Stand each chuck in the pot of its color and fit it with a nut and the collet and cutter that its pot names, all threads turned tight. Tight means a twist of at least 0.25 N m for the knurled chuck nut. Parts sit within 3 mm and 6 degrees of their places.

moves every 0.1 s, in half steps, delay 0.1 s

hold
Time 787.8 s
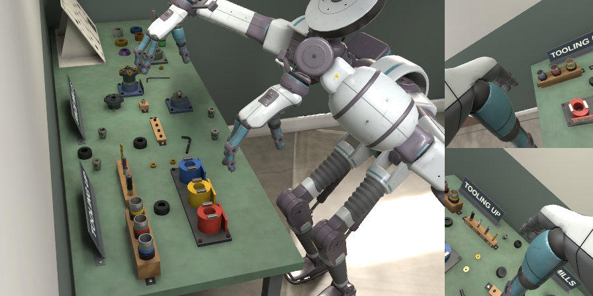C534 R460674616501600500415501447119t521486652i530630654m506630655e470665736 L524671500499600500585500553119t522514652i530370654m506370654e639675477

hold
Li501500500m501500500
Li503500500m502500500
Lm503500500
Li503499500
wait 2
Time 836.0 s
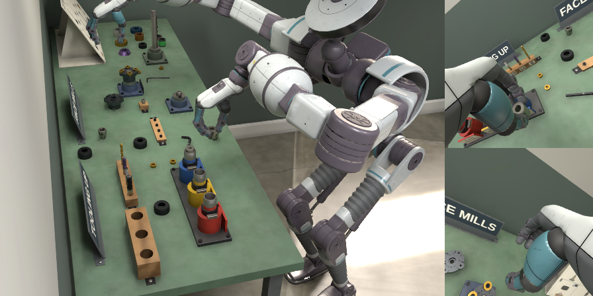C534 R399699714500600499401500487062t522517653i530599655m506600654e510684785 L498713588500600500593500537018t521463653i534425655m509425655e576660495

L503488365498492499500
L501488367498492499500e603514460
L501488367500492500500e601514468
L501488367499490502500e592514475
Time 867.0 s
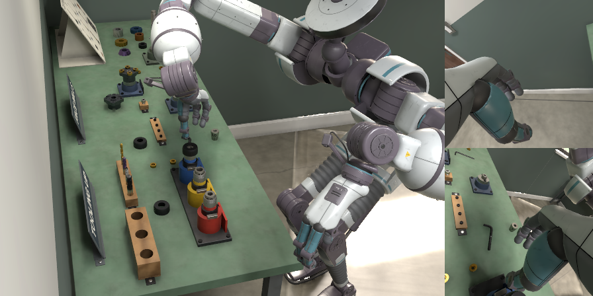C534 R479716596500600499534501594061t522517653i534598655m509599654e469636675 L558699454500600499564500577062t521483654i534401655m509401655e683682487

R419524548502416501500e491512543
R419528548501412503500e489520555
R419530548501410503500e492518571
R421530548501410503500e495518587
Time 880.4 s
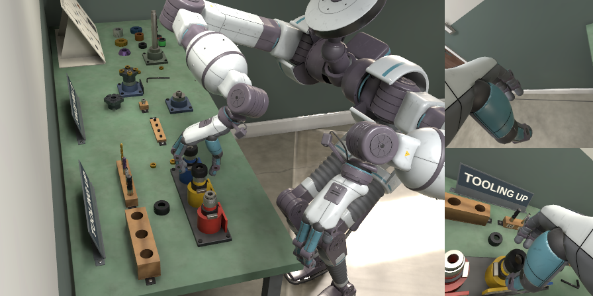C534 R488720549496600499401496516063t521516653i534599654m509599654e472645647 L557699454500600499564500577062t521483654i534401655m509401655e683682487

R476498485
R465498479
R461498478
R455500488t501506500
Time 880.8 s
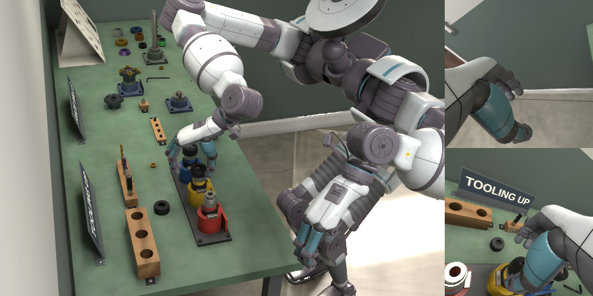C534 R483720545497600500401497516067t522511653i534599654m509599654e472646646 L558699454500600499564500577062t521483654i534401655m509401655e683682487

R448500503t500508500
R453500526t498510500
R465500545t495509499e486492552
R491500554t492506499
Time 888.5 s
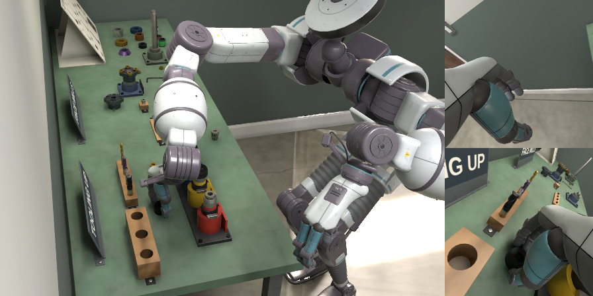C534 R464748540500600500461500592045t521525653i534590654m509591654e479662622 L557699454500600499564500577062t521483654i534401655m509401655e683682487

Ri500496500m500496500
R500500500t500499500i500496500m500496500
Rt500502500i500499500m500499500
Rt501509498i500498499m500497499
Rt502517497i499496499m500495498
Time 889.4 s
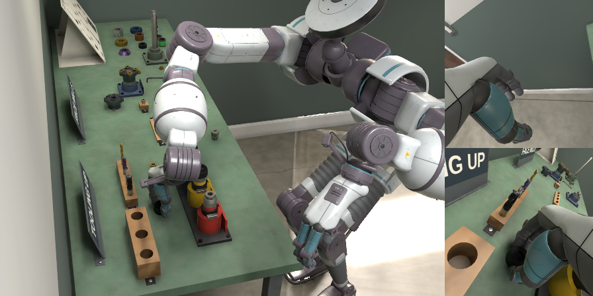C534 R464748540500600500461500592038t522529653i533586654m509587654e479662622 L557699454500600499564500577062t521483654i534401655m509401655e683682487

R500484500500496500500
R503466499500486500500
R508444496498456499500
R515430495498422499500
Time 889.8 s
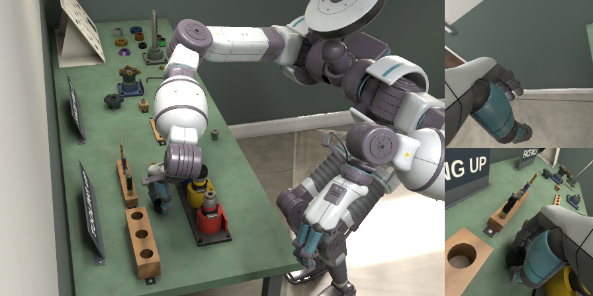C534 R464744540500600500454500589038t521529653i534586655m509587654e479657624 L557699454500600499564500577062t521483654i534401655m509401655e683682487

R522422491499404502500e494420557
R530426487499402502500e496420564
R536432483500402500500
R542438479501400498500e478470575
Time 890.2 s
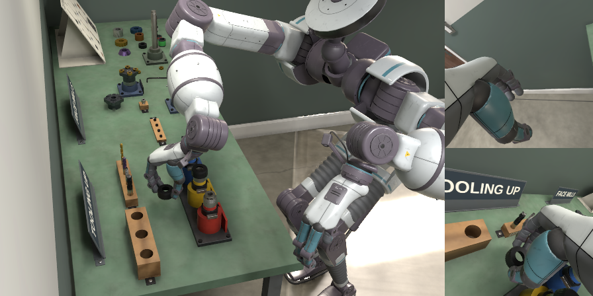C534 R468730538500600500412500548038t521529653i534586655m509587654e478645633 L557699454500600499564500577062t521483654i534401655m509401655e683682487

R546442478498400499500e466500579
R549444477498400499500
R551444476499400497500
R554446474499402497500
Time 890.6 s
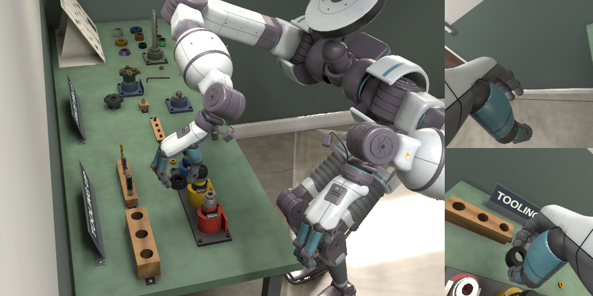C534 R479716532499600501405499468038t521529653i534586655m509587654e472640652 L557699454500600499564500577062t521483654i534401655m509401655e683682487

R554448473497402497500
R552452472499400497500e477526547
R552460472499404497500e481534525
R555472471499410496500e483540505
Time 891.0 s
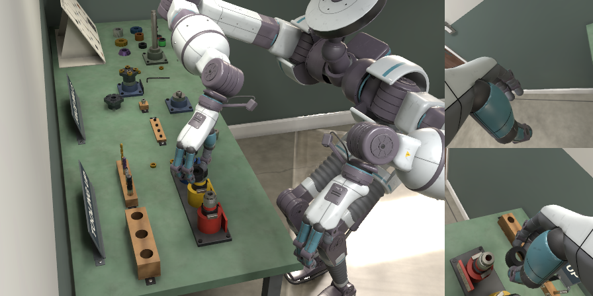C534 R489706527498600501442500418038t521529653i534586655m509587654e469643659 L558699454500600499564500577062t521483654i534401655m509401655e683682487

R545500474498432495500
R530530481498458495500
R514538490499480496500
R505524498
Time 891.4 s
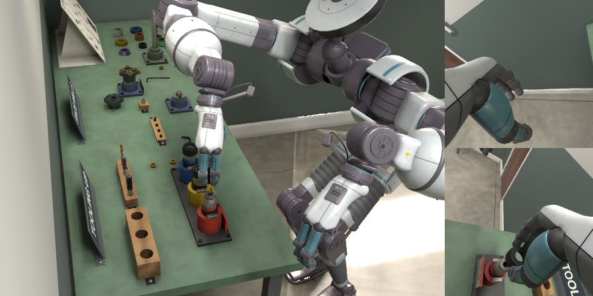C534 R498707522499600500491500400038t521529653i534586655m509587654e466653658 L557699454500600499564500577062t521483654i534401655m509401655e683682487

R502510501
hold
hold
hold
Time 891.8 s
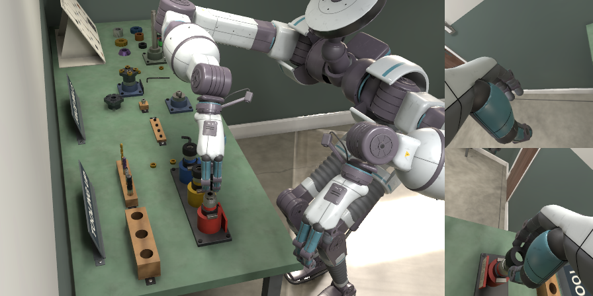C534 R499709522500600500492500400038t521529653i534586655m509587654e465654658 L557699454500600499564500577062t521483654i534401655m509401655e683682487

R496510499498500499500
R492520499496500499500t501513497
R494530500496500499500t501512498i499493499m499493498
R497536501t501511498i499494499
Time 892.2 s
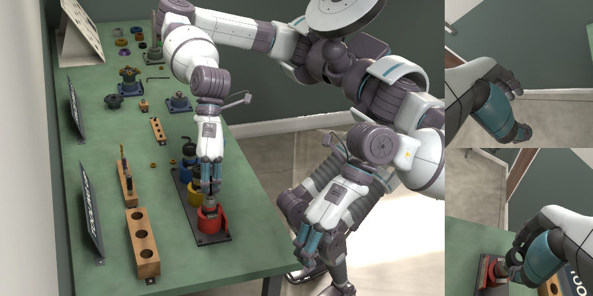C534 R498711522500600499492499400038t521529653i534586655m509587654e465656658 L557699454500600499564500577062t521483654i534401655m509401655e683682487

R500534500m500494498
R498526499t501511498e498508499
R500516500e500500500
R500510500i500495498m500495498
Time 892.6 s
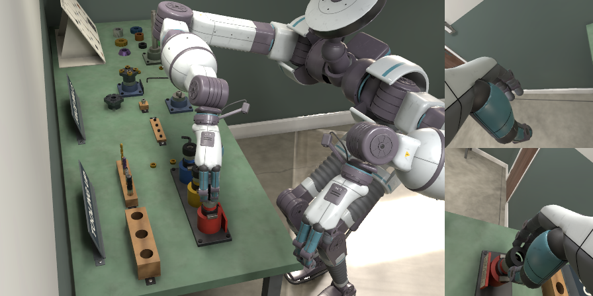C534 R497718522501600498492498400038t521528653i534586655m509587654e464659659 L557699454500600499564500577062t521483654i534401655m509401655e683681487

R500506500500508500500t501511498
R500502500500520500500
R502502501500538500500t501510498
R502502501500556500500
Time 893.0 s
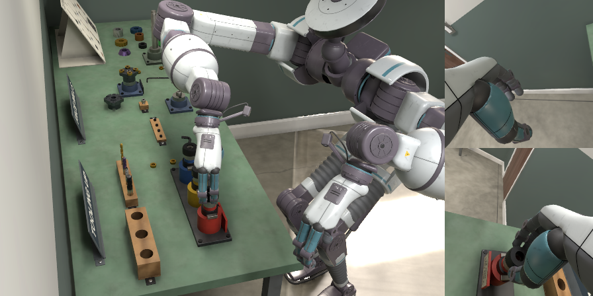C534 R497719522501600498482498402038t521528653i534586654m509587654e465657658 L557699454500600499564500577062t521483654i534401655m509401655e683682487

R503502499499576502500e513496456
R503502499499590502500
R501502498500600500500
R503502497501604503500t503510499
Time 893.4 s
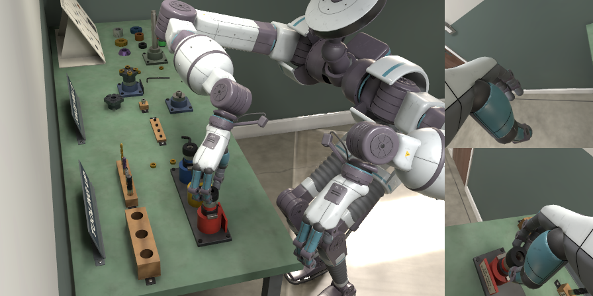C534 R498719522500600497432498427038t520528653i534586654m509587654e469654646 L557699454500600499564500577062t521483654i534401655m509401655e683682487

R503502497501608503500e557470393
R503502497501606503500e565466396
R501502496503590503500
R501502496503568503500
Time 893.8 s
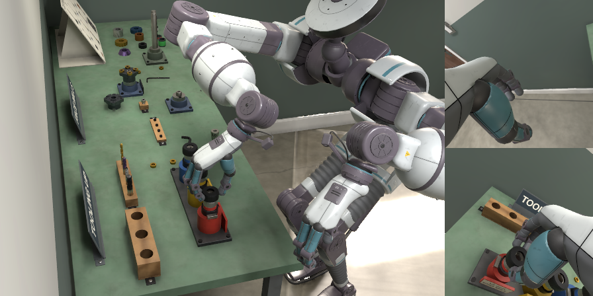C534 R498719522499600497400499494038t520528653i534586654m509587654e480648627 L557699454500600499564500577062t521483654i534401655m509401655e683682487

R501502498502540501500
R500502500502516501500
Rt504510499i498496500
hold
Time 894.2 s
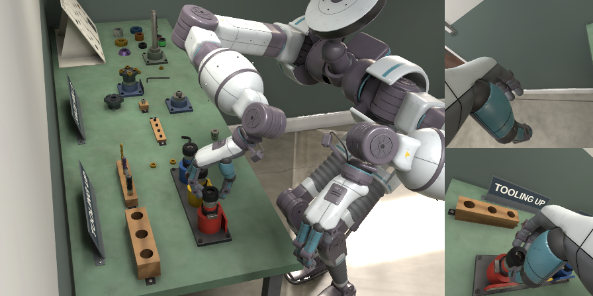C534 R498720522498600499402498518038t520528653i534586654m509587654e483649622 L557699454500600499564500577062t521483654i534401655m509401655e683682487

R499502497t503508498m500495499
R488502492t501503499i500498499m500498499
R473504482t499500500i501500499m500500499
R459504477t499500500m500501500
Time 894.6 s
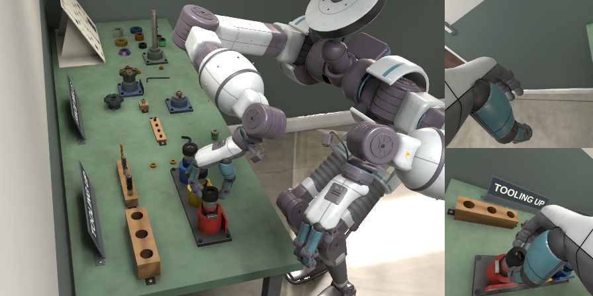C534 R497719521498600499402498518039t521526653i533585654m509586654e483649622 L558699454500600499564501577062t521483654i534401655m509401655e683682487

R451502476t500502500i501503500m500502501
R445502489m500503500
R439502504t499506499i500503500m500503500
R448500526t498503499i500507500m500506500
